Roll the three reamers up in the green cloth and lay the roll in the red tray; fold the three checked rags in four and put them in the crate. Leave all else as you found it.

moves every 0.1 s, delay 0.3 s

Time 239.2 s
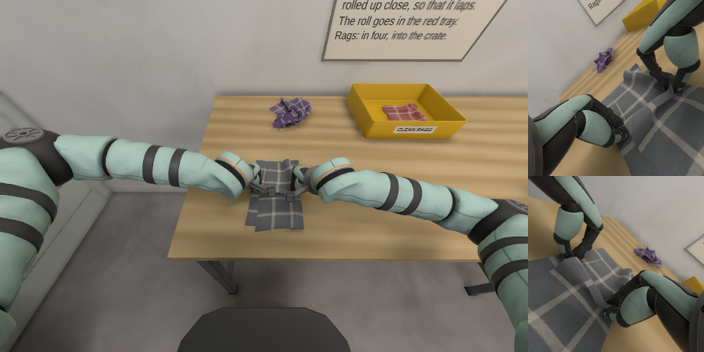C551 R521612329487599501488498599001t513529604i517540605m504544603e602575286 L494611331513599499488501401000t513467605i518456606m505455604e413551302 E500542

R500489499 L500490499
R500486499i498481490 L500487500
R500485499 L500485499e500488501
R500485499m499494498 L500485498
R500486498t503529486 L500486498
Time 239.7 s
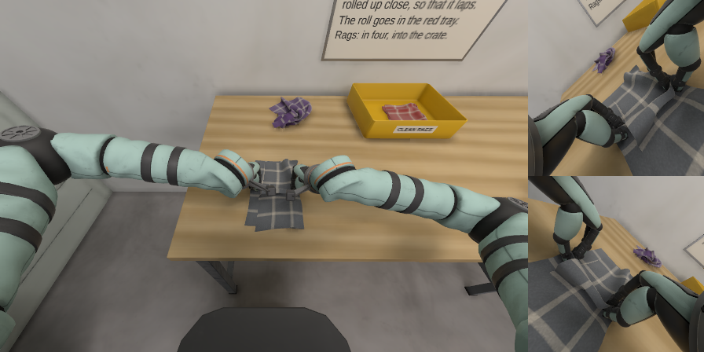C551 R521610329487599500488498599000t513529605i517540605m504543603e602574287 L494610331512599499488501401000t513467605i518456606m505455605e413550302 E500542

R500491499t503530486 L499491499
Ri497481489m501494497
hold
hold
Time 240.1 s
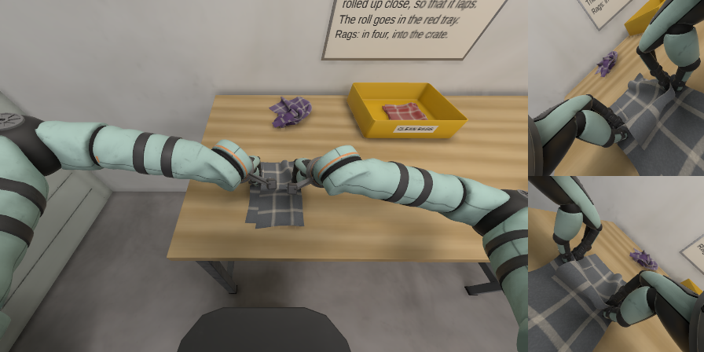C551 R521604329487599501488498599000t513528605i517540605m503542603e602570288 L494603331513599499488501401000t513467605i518456606m505455605e413544302 E500542

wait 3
R500499499
hold
hold
R500492499 L500491499
R500483499 L500483499
